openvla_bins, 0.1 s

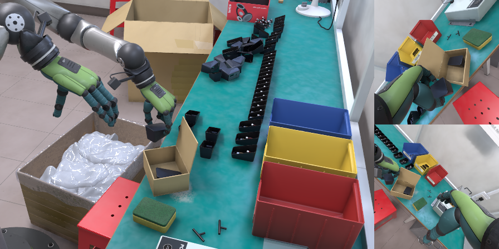R -214 -23 819, -4 82 57, 100 5 0, 96, tips 15 -12 123, 21 106 124, 4 106 125, -13 107 122, -28 104 102. L -83 10 1140, -7 77 64, -86 -37 35, 24, tips 15 -20 124, 15 -72 126, 6 -45 63, -10 -43 56, -22 -42 51. Camera 768, 4 -82 -57

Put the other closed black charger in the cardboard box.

128 128 128 128 128 128 255 128 128 128 128 128 128 128 128 128 128 128 128 128 128 128 128 132 122 128 140 136 22 128 128 128 128 128 128 128 128 128 128 128 128 128 128 128
